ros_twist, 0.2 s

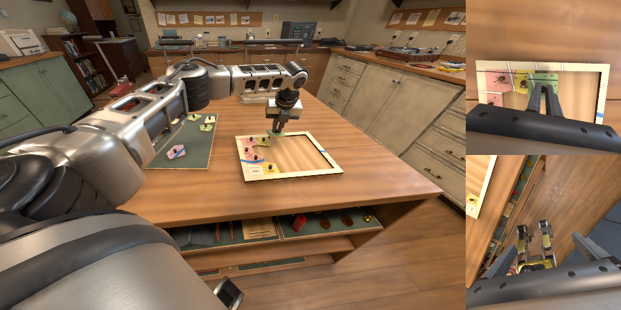R 306 -153 331, 0 0 -100, 0 -100 0, 110. L 622 241 76, 21 14 -97, 55 -83 0, 10. Base. Head 38 41. Camera 106 52 397, 59 47 -66, 62 -78 0

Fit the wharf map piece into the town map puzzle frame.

right_twist: {linear: {x: 0.000, y: 0.000, z: 0.000}, angular: {x: 0.00, y: 0.00, z: 0.00}}
right_gripper: {position: 0.110}
left_twist: {linear: {x: 0.042, y: -0.023, z: -0.031}, angular: {x: 0.00, y: 0.00, z: 0.00}}
left_gripper: {position: 0.000}
cmd_vel: {linear: {x: 0.000, y: 0.000}, angular: {z: 0.00}}
head: {pan: 0.00, tilt: 0.00}
